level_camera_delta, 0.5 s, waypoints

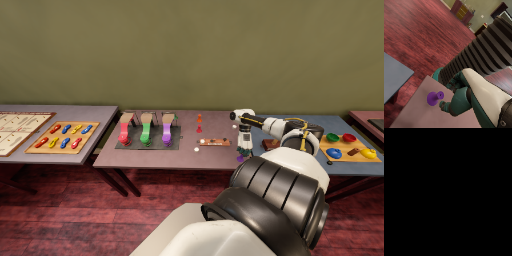R 307 671 438, 0 100 0, -3 0 -100, 22, tips 15 21 125, 15 72 125, 6 44 74, -10 40 66, -21 39 59. Base. Head -44 46. Camera 758, 0 73 69, 100 0 0

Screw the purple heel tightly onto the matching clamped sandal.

R502533499500500500499t500500500i500500500m500500499r500500500l500500499 B500500500 E500500
